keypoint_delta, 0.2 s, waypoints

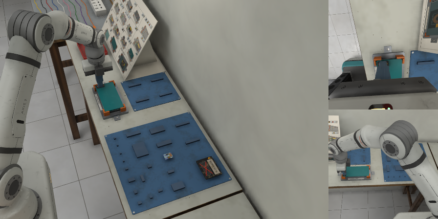R -248 926 1061, 0 100 0, 93 0 38, 0. Camera 965, 1 71 70, 100 -2 0

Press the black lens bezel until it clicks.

R500509500495499498503499501
